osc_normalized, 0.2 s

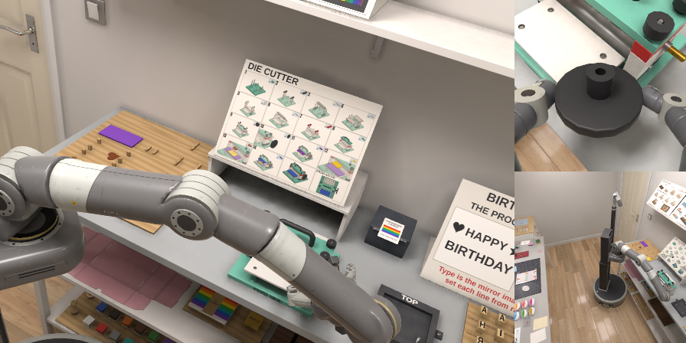R 642 -302 96, 18 77 -61, 98 -19 5, 77, tips 0 -52 176, 30 104 172, 0 48 178, -30 107 171. Camera 45 -854 1011, 45 66 -60, 88 -46 15

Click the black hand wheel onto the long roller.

[0.121, -0.114, 0.007, -0.355, -0.016, 0.196, 0.19, 0.000, -0.006, 0.000, 0.000, -0.012, 0.006, 0.000, 0.000, 0.000, 0.000, 0.006, -0.007]
